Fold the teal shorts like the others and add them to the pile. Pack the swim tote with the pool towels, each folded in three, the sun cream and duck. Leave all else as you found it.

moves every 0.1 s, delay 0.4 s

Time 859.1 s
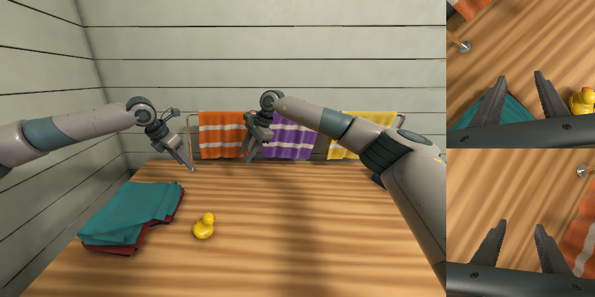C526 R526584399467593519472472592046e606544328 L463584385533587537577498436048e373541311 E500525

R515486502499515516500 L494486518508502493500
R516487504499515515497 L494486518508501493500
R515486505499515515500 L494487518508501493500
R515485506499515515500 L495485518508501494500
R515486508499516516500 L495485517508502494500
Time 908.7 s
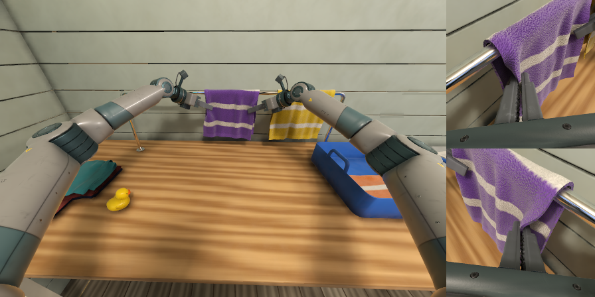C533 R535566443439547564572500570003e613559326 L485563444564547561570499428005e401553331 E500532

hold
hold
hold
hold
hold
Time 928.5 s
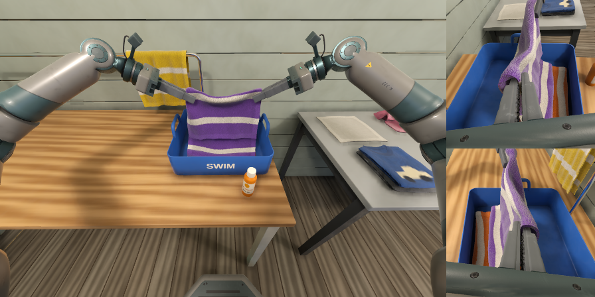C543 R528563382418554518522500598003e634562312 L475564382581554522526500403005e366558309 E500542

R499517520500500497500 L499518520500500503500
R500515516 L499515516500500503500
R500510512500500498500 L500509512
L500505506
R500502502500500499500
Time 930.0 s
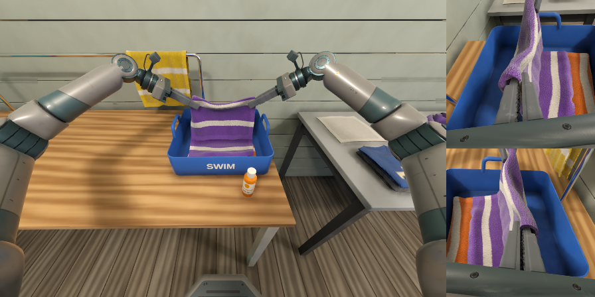C543 R528576398421559518522500598003e626565319 L475577397578558521526500403005e374561316 E500542

hold
hold
hold
hold
hold
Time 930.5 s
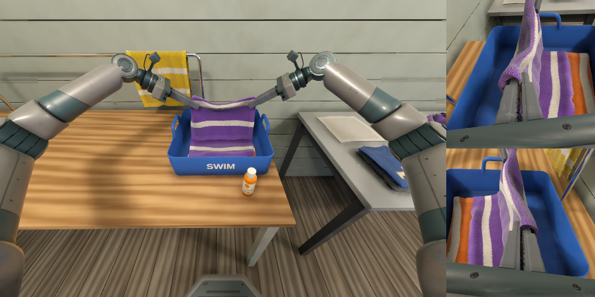C543 R528576398421559518522500598003e626565319 L475577397578558521526500403005e374561316 E500542

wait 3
R500499501498501500500 L500499501498499500500
R500500504496503500500 L500499504496497500500
R499500507493505500500 L500499507494495500500
R499501509492506501500 L499500509492494500500
R499501510491507501500 L499501509490493500500
R500502509490508501500 L499502509489492499500
R499503508489508500500 L500501507489492499500
R499503506489508500500 L499501506490492499500
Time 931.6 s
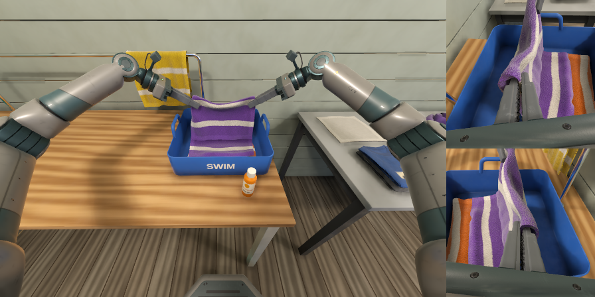C543 R528577399422560518526505597003e624564320 L475577399578559521530496405005e375560317 E500542

R499503504490508500500 L499501505490492500500
R500503503490509500500 L499503504490491500500
R500504503490509500500 L499504503490491500500
R500506502490508500500 L499506501490492500500
R499509498492506499500 L499509498492494501500
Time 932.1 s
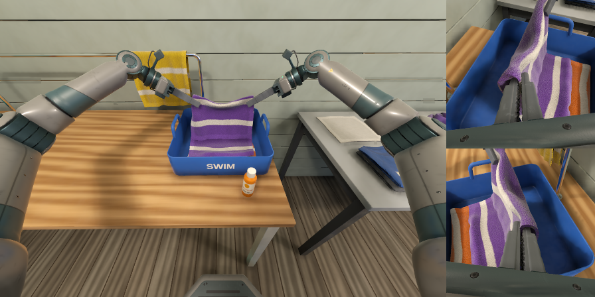C543 R528578403423562517536520591003e621562322 L474578402576562520540481410005e378558319 E500542

R499513494495504498500 L499513493494496502500
R499516489498501496500 L500516488498499504500e497502498
R500517485501498495500 L499517485501502505500e495502497
R500515483503495494500 L500515484503505506500e496501497
R500513483505494494500 L500514484504506505500e496502497
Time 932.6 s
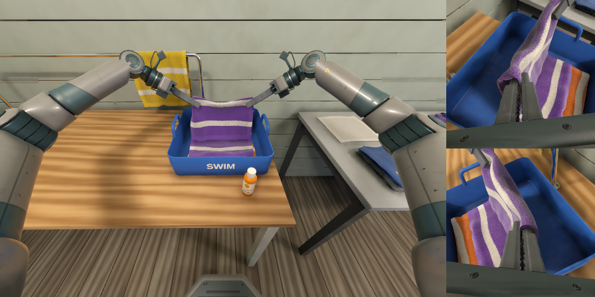C543 R527581404425564517546531583003e621561323 L474581403573565520550469419005e379557320 E500542

R500510486504495496500 L500510486504505504500
R500507489503496497500 L500507489504504503500
R500503493502498498500
hold
L500499498500501501500
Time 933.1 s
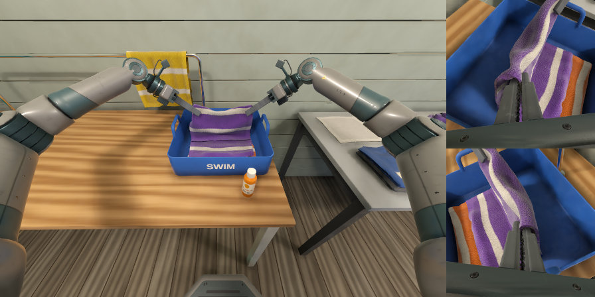C543 R527588399430569516544525586003e623563321 L474588398569570519548475416005e376558318 E500542

L500499498
hold
hold
hold
hold
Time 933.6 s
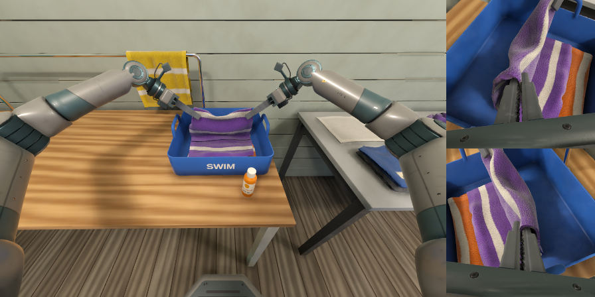C543 R527590397431571516543522588003e624563320 L474590396568571518546478414005e376558318 E500542

R500499494 L500499495500499500500
R501499490499501500500 L500499490
R501499483498501499500 L500499484498498501500
R501498480497502499500 L500498479497498501500
R500498477497502499500 L500499477497498501500
R501499477497502499500 L500499476497498501500
R501499477497502499500 L500499477496497501500
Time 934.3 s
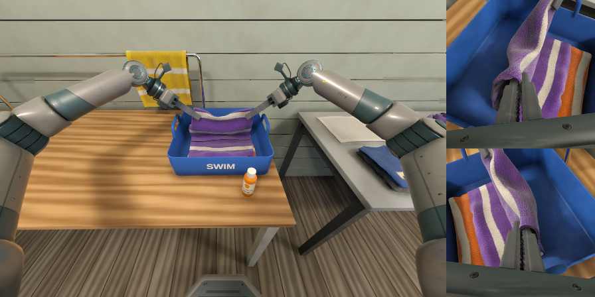C543 R527590395431571516543523587003e626563319 L474590394568571519547478415005e374558316 E500542

R501499477496502499500 L501499477
R501501477497501498500 L501501477497499501500
R501503478499500497500 L501503478499501502500
R501506478500498497500 L500506479500502503500e494499495
R500509479500498497500 L500509479500502503500e495498495
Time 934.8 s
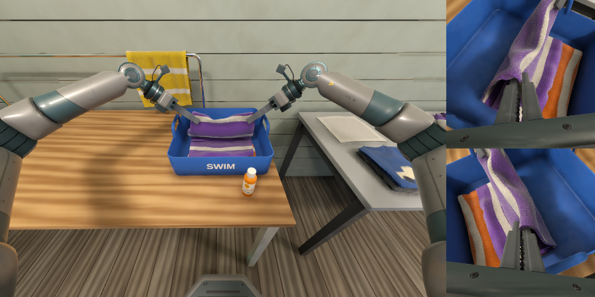C543 R528590386433572515546526585003e630562316 L474590385566573518550474418005e370557313 E500542

R501511480500498497500 L500511480500502503500
R501513482500498497500 L500513482
R500510486 L500510486500501502500
R500508489 L500508489500501502500
hold
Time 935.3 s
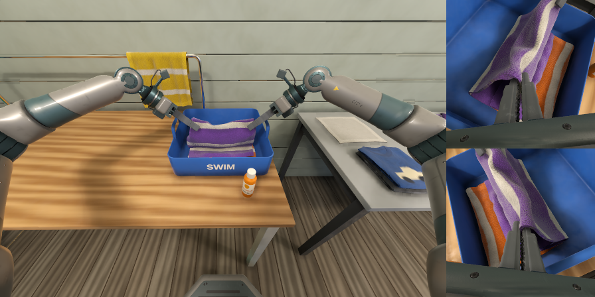C543 R528593377435575513546525585003e634563313 L474593376564575516550475417005e367557310 E500542

hold
hold
hold
L500499499
hold
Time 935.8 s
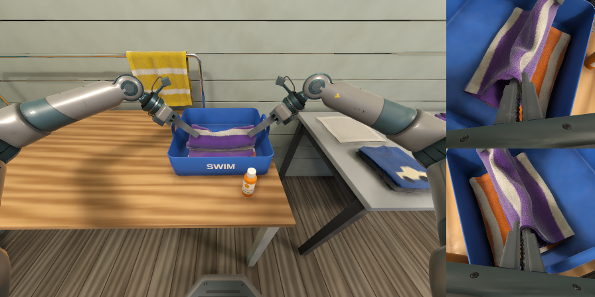C543 R528596372437576512545524586003e635563311 L475596371562577515549476416005e366557309 E500542

hold
R500493504500501501500 L500494503499499498500
R500487509498503502500 L500487508498497497500
R500477515496506505500 L501477515496494494500
R500471518494508507500 L501470518495492492500
R500466516494509508500e495491505 L501465517494491491500
R499464511493509509500 L501464512494491491500
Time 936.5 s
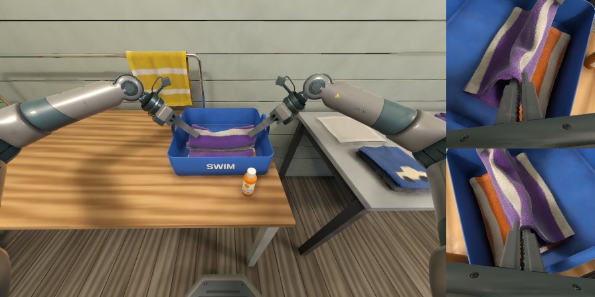C543 R528595374436576512546525585003e635563312 L474595372563576515550474417005e366557310 E500542

R499462505493510509500 L501463505493490490500
R499463499491510509500 L501463499491490490500e498490497
R500463495490510509500e503489497 L500463495490490490500
R500463493490510509500 L500463493490491491500
R500462491490510509500 L500462491490491491500
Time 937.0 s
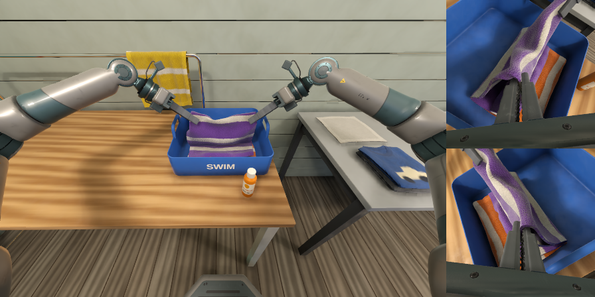C543 R528582380429569513552539576003e633559313 L475582378570569516555461426005e367555310 E500542

R500463489489509509500 L500463489490491491500
R500463489489509509500 L500463489490491490500
R500463489489509509500 L500463489489491490500
R500462488490509509500 L500463488489491491500
R500461487489508508500 L500461486489492492500
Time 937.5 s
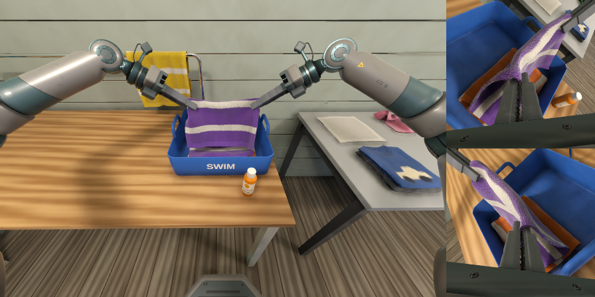C543 R528566377423562515556556561003e636554311 L475566376577562518558444441005e365549308 E500542

R500459485489508508500 L501459485490492492500
R500458484489507507500 L500458484490493492500
R500460482489507507500 L500459482489493492500
R501462480489507507500 L500461480489493492500e494486490
R501468477489507507500 L500468477489493492500
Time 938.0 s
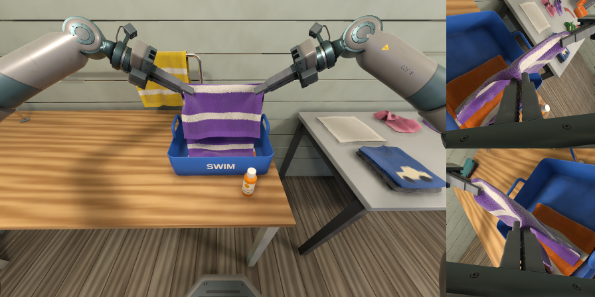C543 R528550372418555515555571543003e638550308 L475550371582554519557429459005e362545304 E500542

R501474475490507507500 L500476475490493493500
R501483472492506506500 L500484472492495494500
R501490472494504504500 L499490472494496496500
R502495474496503503500 L499494474496498497500
R502498479497501502500 L499497479497498498500
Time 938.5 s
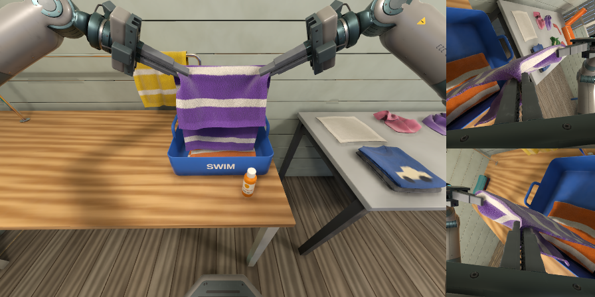C543 R528535364414549516551582525003e641544304 L475535363586548520551417477005e359539300 E500542

R502499486 L499499486
hold
hold
hold
R501500500500501500500
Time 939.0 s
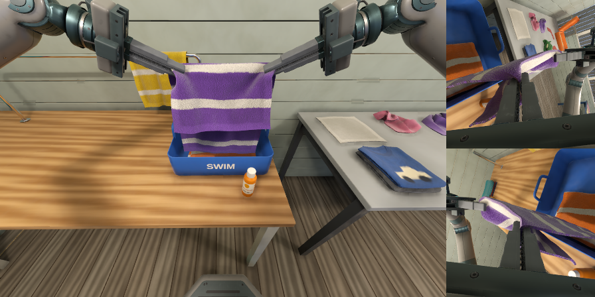C543 R528532355413546516548586518003e645544299 L476533353587545520548414484005e355539295 E500542

hold
hold
hold
hold
hold
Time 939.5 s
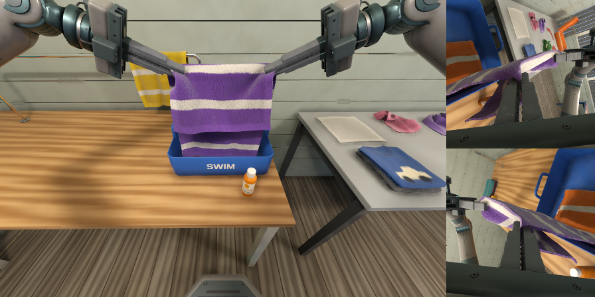C543 R528532354413546516548586518003e646544299 L476533353587545520548414484005e355539294 E500542

hold
hold
hold
hold
hold
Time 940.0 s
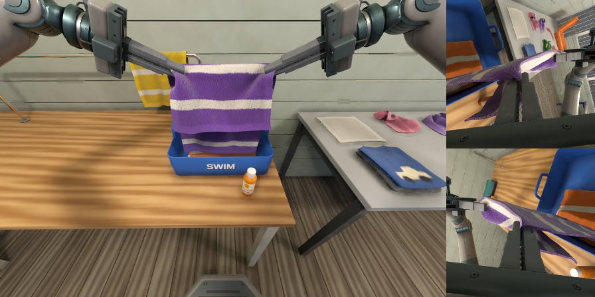C543 R528532354413546516548586518003e646544299 L476533353587545520548414484005e355539294 E500542

hold
hold
hold
R502504501e501501499 L500504502
R502510504e501502499 L501510504500499501500
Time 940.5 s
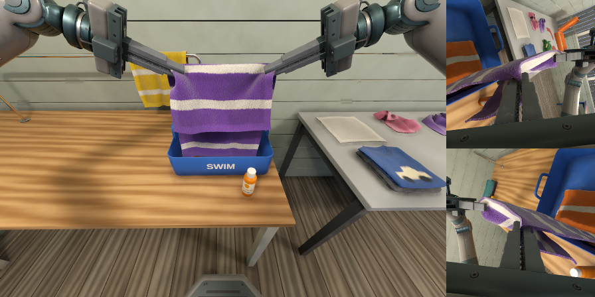C543 R528532354413546516548586518003e646544299 L476533353587545520548414484005e355539294 E500542

R502518507500501499500 L501518508
R502524510 L501524510500499502500
R502528510499501499500 L501528510
R502530509 L500530509e501510503
R502531508 L500531508500500501500
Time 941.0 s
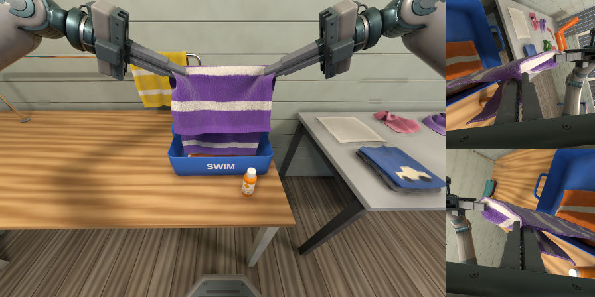C543 R528535355413546516548586518003e646544298 L476535354587545520549414485005e355540295 E500542

R501530507 L499530508
R500528509 L499528510
R500526512500501499500 L499526512
R500524517 L498524517
R501521520 L498522521500499501500
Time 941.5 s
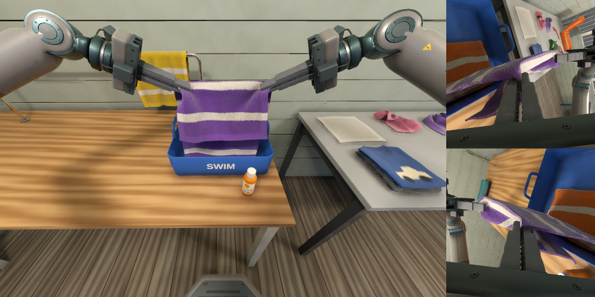C543 R528547359413547516549586516003e647550298 L477547358586547520550415485005e355544296 E500542

R501520523500500499500 L498520524
R501518525 L499518525500499501500
R500518526500501499500 L499518525500500502500e510504513
R500518525500501498500 L499518525e511505514
R500518524 L498518524499499502500
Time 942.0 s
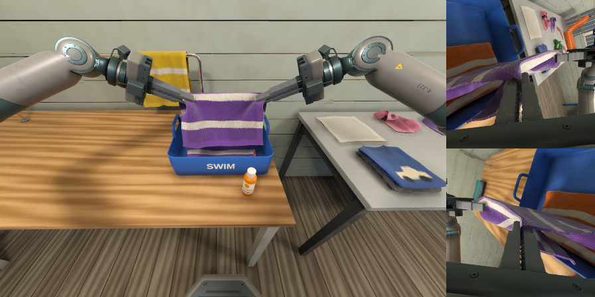C543 R528558367414548516550585516003e645555301 L476558366586547520550415485005e357550299 E500542

R501518523500501498500 L499519523499499502500
R501519523500501498500 L498519524499499502500
R501518523500501498500 L499518524500499502500
R501518524500500498500 L499518524500499502500
R500517524499500498500 L499517523500499503500
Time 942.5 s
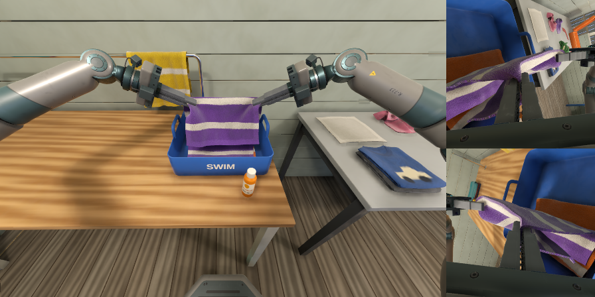C543 R528566378415549516552584516003e640559306 L476566377585549519552416486005e361553304 E500542

R500517524499501497500 L499517523
R500517524499501497500 L498517524499499503500
R500517524500501496500 L498517524499499504500
R499516524500501496500 L498516524499499505500e518498515
R499515523500501495500 L499515523499499505500
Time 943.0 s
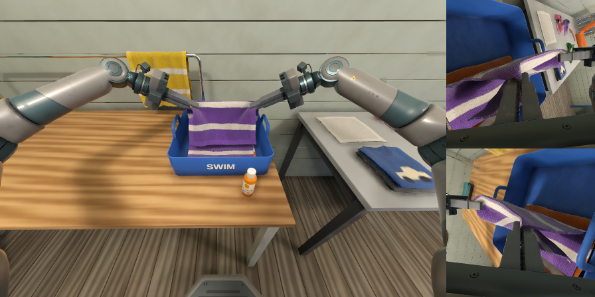C543 R528574388416552516554583516003e634561312 L476574387583552519555418486005e366556310 E500542

R499513521499501496500 L498513521500500504500
R499510516499500496500 L498510516500500503500
R499508512 L498508512500500503500
L499504506
R500501502 L500501503500499501500
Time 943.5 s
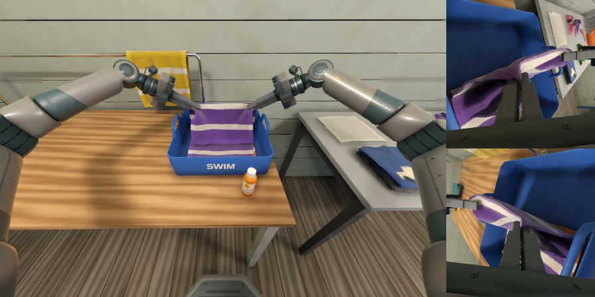C543 R527581398419557516559580515003e627562318 L475581397580557518559421487005e373556316 E500542

R501499500
hold
hold
hold
hold
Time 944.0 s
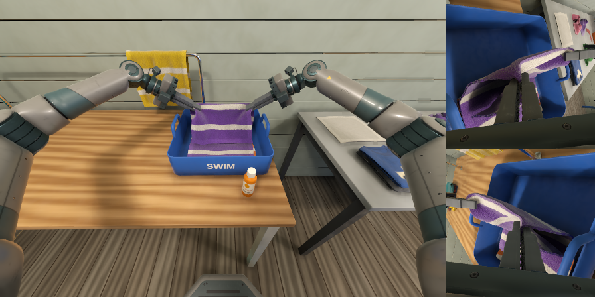C543 R527583402420558515560578515003e624562320 L475583401579559519561422488005e376557318 E500542

hold
hold
hold
hold
hold
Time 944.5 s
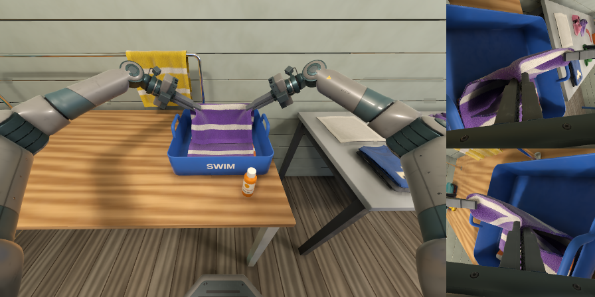C543 R527583402420558515560578515003e624562320 L475583401579558519561422488005e376557318 E500542

R500499502500501499500 L499499502500500501500
R499499506500501498500e492493506 L500499506500500502500
R498500512500501497500 L500500511499500503500
R498501516500500496500 L500501515499500503500
R497503519499500495500 L499503518499499504500
R497503519499500494500 L499504519499499506500
R497507512500499492500 L499508512500500508500
R498511503502498491500 L499511504502503510500
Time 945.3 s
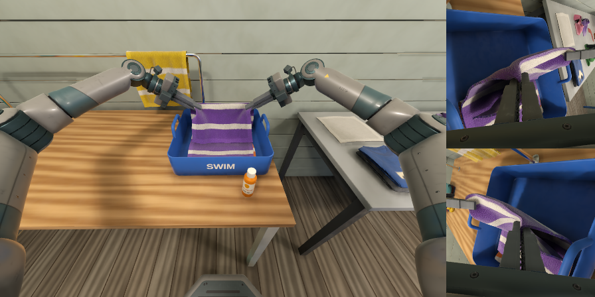C543 R527584406422560515562577514003e621560322 L475584404578560518563423488005e379556320 E500542

R499513495504496491500 L499513495504505510500
R499512491506494491500 L499512491505506509500
R500511489507492492500 L499511488506507508500
R500510488507492492500 L499510488507508508500
R500508487506492493500 L500508487506509507500
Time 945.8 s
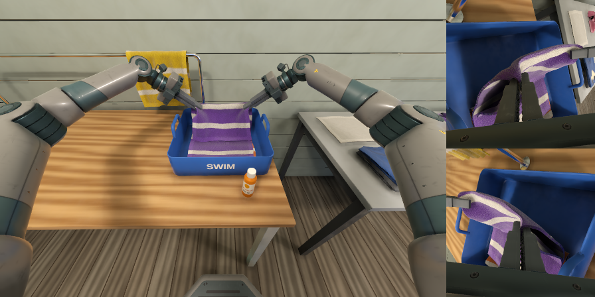C543 R526588410428568514570570516003e614557326 L475588409571568517570430486005e385554324 E500542

R500506487506492494500 L500506487506508506500e499496499
R501504488505493495500 L500504488505507505500
R501502490504495496500 L499502490504505504500
hold
hold
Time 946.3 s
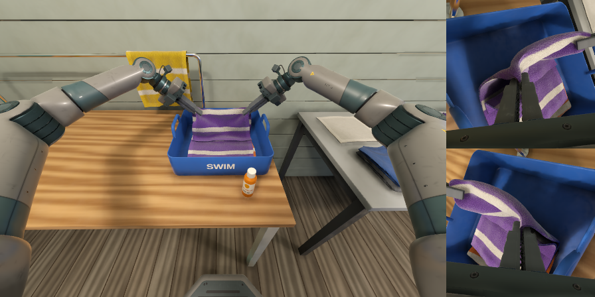C543 R526592406434574513574560531003e616556326 L475592404565574515575440472005e384553323 E500542

hold
hold
hold
R500499498
hold
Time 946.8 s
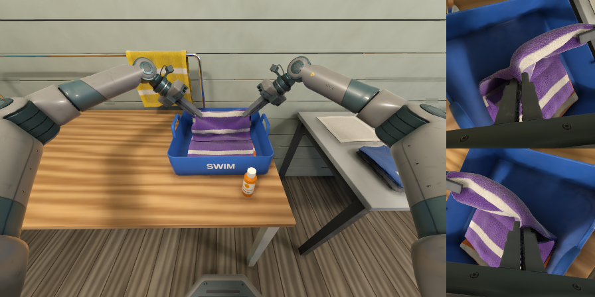C543 R526593403436576513575556536003e617556325 L474593402563576515576444467005e383552322 E500542

hold
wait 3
R500500495502497499500 L500500495502503501500
R500501491504494499500 L500501491504505502500
R500503485507491497500 L500503485507509503500
R501505481509489497500 L501504481509511504500
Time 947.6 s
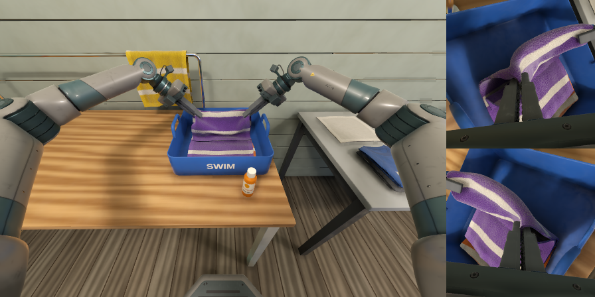C543 R526593403436576513574556536003e617556325 L474593402563576515576443467005e383552322 E500542

R501506478510487496500 L501505478510513504500
R501506477510486496500 L500506478510513504500
R501506478510486496500 L500506478510513504500
R500506479510486496500 L500506479510513504500
R501506480510486496500 L500505480509514504500
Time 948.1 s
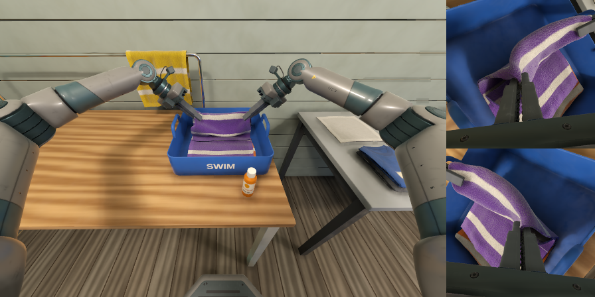C543 R526595398438577513571550550003e620557323 L475595397562577515573451453005e380553320 E500542

R500505480510486497500 L500505481509514504500
R501505481509486497500 L501506481509515504500e496502497
R501506481509486497500 L500506481510514503500
R501505482509485497500 L500505481510515503500
R501506482509485497500 L499505482509514503500
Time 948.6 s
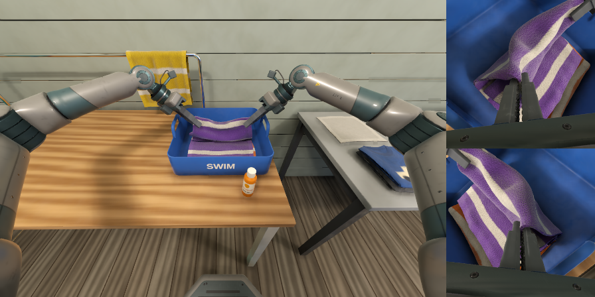C543 R526598389440579512561537570003e625559320 L474597388560579514564463433005e376554318 E500542

R502505483509485497500 L500505483509515504500
R502506483509486497500 L500505483509514504500
R502505483510486498500 L501505483510515503500
R501505484510486498500 L500505484510514503500
R501505485510485498500 L500506485509515502500
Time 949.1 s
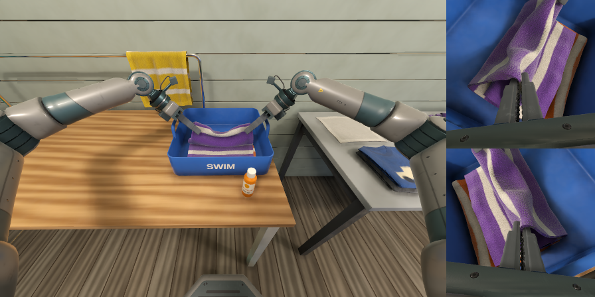C543 R527601382441580510546524586003e628561318 L474601381559580512550476417005e372556315 E500542

R501505485509485498500 L500506485509515502500
R501505485509485499500 L500506486509515501500
R501505485509485499500 L500505486510514501500e494503495
R501505486509485500500e505505495 L500505486509514501500e495504496
R501505487509485500500 L500505486509515501500
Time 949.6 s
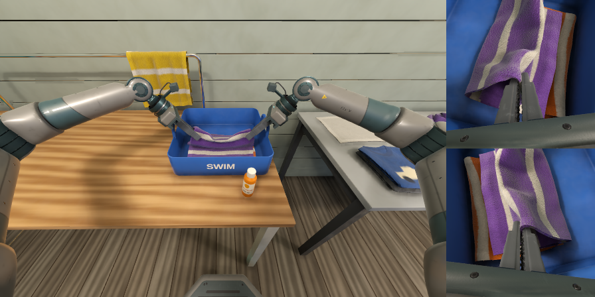C543 R527604376441581509527509596003e631563315 L475603375558581511531490405005e370558313 E500542

R501505487509485500500 L500505486509515501500
R501506487509486499500 L500506487509515501500
R501506488509486499500 L500505489509514501500
R501505489508487499500 L500504490508513501500
R501504492507490500500 L499503492507510501500
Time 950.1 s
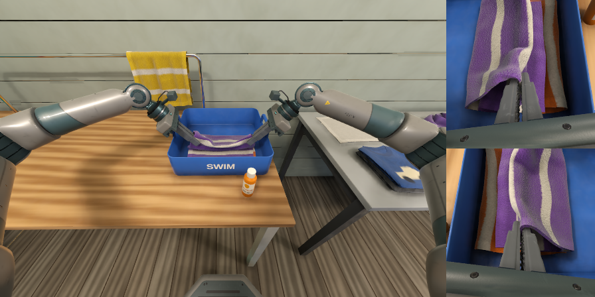C543 R528606370440580507506496600003e633566313 L475606369559580509510504401005e368561311 E500542

R501502494505492500500 L499502493505508501500
hold
L500500497
hold
hold
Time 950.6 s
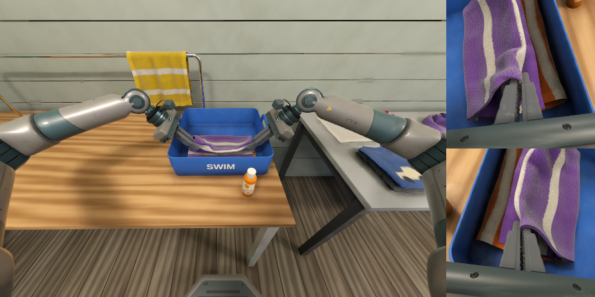C543 R528609366440580505489485598003e635568311 L475608365560580508493515401005e366563309 E500542

hold
R500501495504496500500 L500501496503504499500
R500502492506494500520 L500503493506507498514
R500502492506494500500 L500503493
hold
L500499498501501500500
L500499499
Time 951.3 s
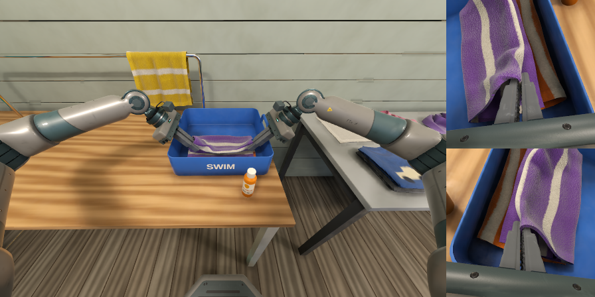C543 R528609365439579505485482597005e636569310 L475609364560580507489517402005e365564309 E500542

hold
R500498499 L500498499
R503494498 L497494498
R507490498 L493489497
R511485497 L489485496
R513482495 L487482495
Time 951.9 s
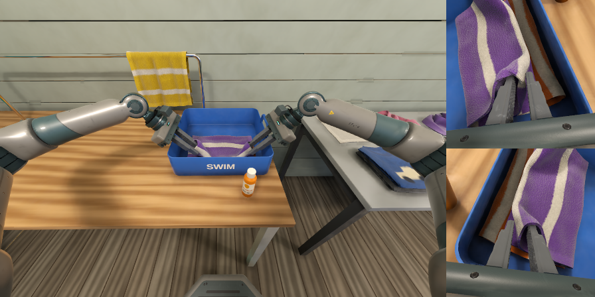C543 R528610364439579506481479596023e636569309 L475610363561579508485521403019e365565308 E500542

R515481494 L486481494
R515480495 L485480494e491489491
R518477496 L482477495
R520473497 L480473496
R523469498e509484491 L477469497
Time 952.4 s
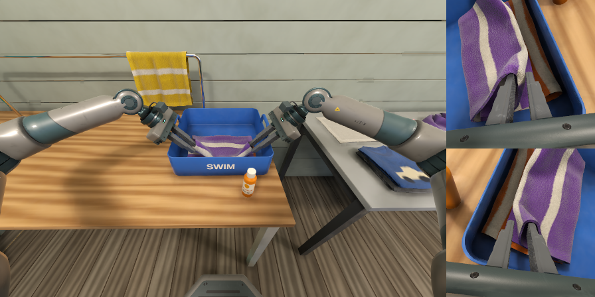C543 R532605363439579506481478596023e639566307 L471605362561579508485521403019e362562305 E500542

R523469498 L477468498
R517476499 L483477498
hold
L497497499
hold
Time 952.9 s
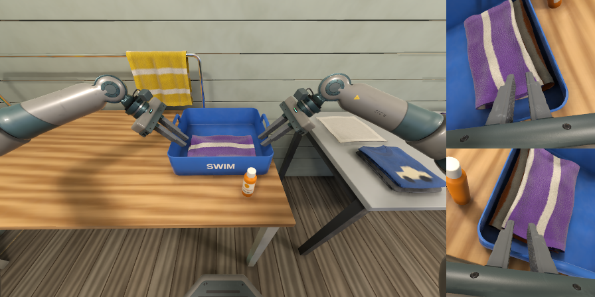C543 R540594362439579506481478596023e643560303 L463594361561579508485521403019e358557300 E500542

R500499499 L500499499
hold
R500494499499502501500 L499494499499498499500
R500489500498505503503 L498489500498495497503
R499481501496509505500 L495481501497491496500
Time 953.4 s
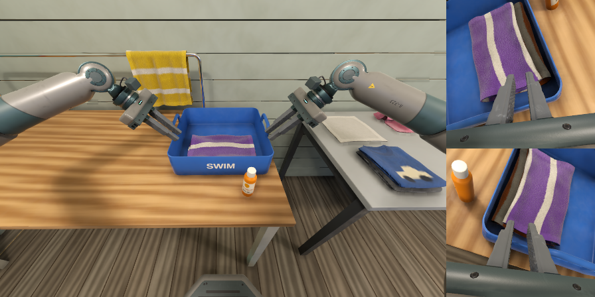C543 R543589362439579506481479596023e644559302 L459589361561579508485521403019e357555299 E500542

R499476501495512506500 L493476501496487494500
R498473502494514506500 L490473502495486494500e491492488
R498474504494515507500 L488473503494485493504e491492487
R497475505494515507500 L487474505494485493500e493491489
R497477506494515507503 L485477506494485493500
